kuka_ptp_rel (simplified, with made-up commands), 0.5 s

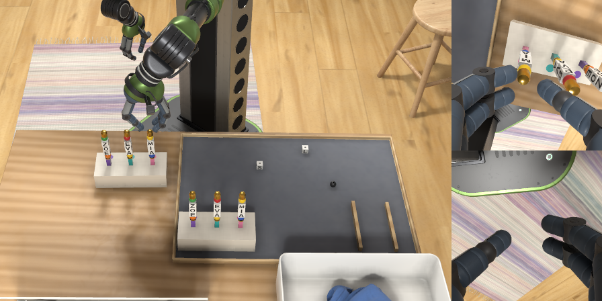R joints -20 -12 37 14 -63 10, 73 -199 641, 0 -1 -100, 100 0 0, 27, tips 0 -23 145, 12 22 147, -12 22 147. L joints 23 14 86 35 -82 117, 569 362 1008, -1 0 -100, 76 -65 -1, 19, tips 0 18 145, 12 -17 146, -12 -18 146. Torso joints 819. Base. Camera 1330 1181 2102, -54 -42 -73, -63 78 2

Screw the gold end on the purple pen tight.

R: PTP_REL {A1 -0.08, A2 -0.02, A3 0.04, A4 0.05, A5 -0.01, A6 0.05}
R: GRIP(27.2)
L: PTP_REL {A1 -5.77, A2 2.99, A3 1.76, A4 -1.94, A5 -0.55, A6 7.36}
L: GRIP(59.8)
L: SET_thumb({thumb_x 0.0, thumb_y 21.6, thumb_z 0.0})
L: SET_index({index_x 0.0, index_y -20.6, index_z 0.1})
L: SET_middle({middle_x 0.0, middle_y -20.4, middle_z 0.4})
